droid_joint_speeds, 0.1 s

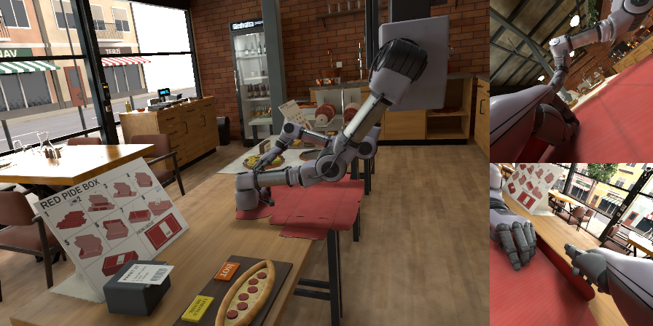R joints 11 -7 101 15 -76 -14, 533 -153 848, -1 22 -98, 95 30 6, 0, tips 64 96 79, 24 75 103, 5 87 112, -14 78 106, -33 69 91. L joints 29 -5 54 76 -87 -97, 513 -23 811, -1 -68 -73, 2 73 -68, 0, tips 15 -49 121, 21 -55 127, 5 -52 125, -11 -47 122, -28 -48 110. Torso joints 473. Base. Camera 145 1269 1339, 32 -91 -27, -95 -30 -11

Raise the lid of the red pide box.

[0.18, 0.03, -0.17, -0.01, -0.04, 0.03, 1.00, 0.000, 0.000, 0.000, -0.001, 0.014, 0.002, 0.000, -0.012, -0.008, 0.000, 0.000, 0.000, 0.000, 0.000, 0.000, 0.00, 0.00, 0.00, 0.00, 0.00, 0.00, 1.00, 0.000, 0.000, 0.000, 0.000, 0.000, 0.000, 0.000, 0.000, 0.000, 0.000, 0.000, 0.000, 0.000, 0.000, 0.000, 0.000, 0.000, 0.000, 0.00]
